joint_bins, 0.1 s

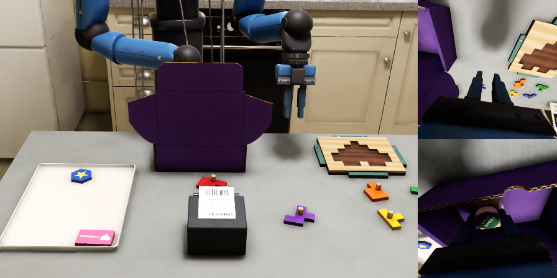R joints -49 -15 110 -14 -86 59, 312 -30 40, 27 -5 -96, 18 98 0, 52. L joints 9 -20 131 7 -92 -18, 373 239 142, 34 -6 -94, 17 99 0, 24. Torso joints 783. Base. Camera 1508 -187 737, -86 16 -49, 17 98 1

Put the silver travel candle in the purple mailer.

128 128 128 128 128 128 185 128 128 128 128 128 128 65 128 128 128 128
